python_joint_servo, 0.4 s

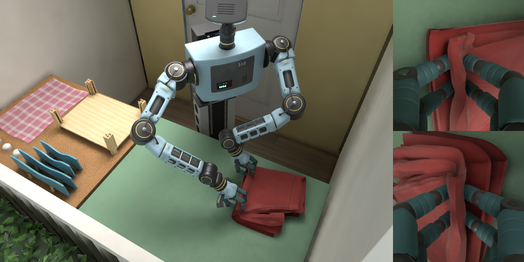R joints 67 51 -104 99 -116 22 6, 506 -119 50, 39 51 -76, -46 -61 -65, 4, tips 19 -12 129, 19 9 128, -19 10 129, -19 -11 129. L joints 67 -4 -108 88 -128 101 153, 367 -11 51, 30 40 -86, 52 69 50, 3, tips 18 10 129, 19 -9 129, -19 -9 129, -19 11 129. Torso joints 745. Base. Camera 1121 -462 1282, -65 18 -74, 33 94 -6
right.servo_j([1.168, 0.893, -1.811, 1.730, -2.023, 0.381, 0.100])
right.gripper.move(0.004)
right.move_thumb(0.019, -0.012, 0.129)
right.move_index(0.019, 0.009, 0.128)
right.move_middle(-0.019, 0.010, 0.129)
right.move_ring(-0.019, -0.011, 0.129)
left.servo_j([1.164, -0.071, -1.893, 1.527, -2.229, 1.755, 2.664])
left.gripper.move(0.003)
left.move_thumb(0.018, 0.010, 0.129)
left.move_index(0.019, -0.009, 0.129)
left.move_middle(-0.019, -0.009, 0.129)
left.move_ring(-0.019, 0.011, 0.129)
torso.move(0.745)
base.move(0.000, 0.000, 0.000)

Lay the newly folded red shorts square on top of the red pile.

right.servo_j([1.176, 0.913, -1.810, 1.754, -2.022, 0.390, 0.096])
right.gripper.move(0.000)
right.move_thumb(0.019, -0.002, 0.125)
right.move_index(0.019, -0.004, 0.122)
right.move_middle(-0.019, -0.005, 0.122)
right.move_ring(-0.019, 0.006, 0.121)
left.servo_j([1.165, -0.069, -1.887, 1.537, -2.224, 1.759, 2.670])
left.gripper.move(0.000)
left.move_thumb(0.018, 0.003, 0.126)
left.move_index(0.019, 0.004, 0.122)
left.move_middle(-0.019, 0.005, 0.122)
left.move_ring(-0.019, -0.004, 0.122)
